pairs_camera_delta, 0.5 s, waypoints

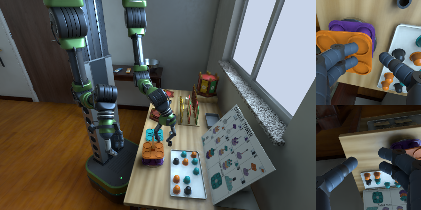R -173 183 685, 18 85 49, 13 -52 84, 31, tips 0 -25 145, 12 23 146, -12 23 146. L 30 182 872, -17 93 34, 99 17 2, 30, tips 0 25 145, 12 -23 146, -12 -23 147. Base. Camera 722, 3 -85 -53

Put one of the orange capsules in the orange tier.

R: position x=+0 y=+0 z=+0 grip=+1 thumb thumb_x=+0 thumb_y=+0 thumb_z=+0 index index_x=+0 index_y=+0 index_z=+0 middle middle_x=+0 middle_y=+0 middle_z=+0 | L: position x=+176 y=+53 z=+3 rotation rx=+8.2 ry=+34.1 rz=+7.8 grip=+1 thumb thumb_x=+0 thumb_y=+0 thumb_z=+0 index index_x=+0 index_y=-1 index_z=+0 middle middle_x=+0 middle_y=-1 middle_z=+0 | base forward=+0 left=+0 turn_left=+0.0
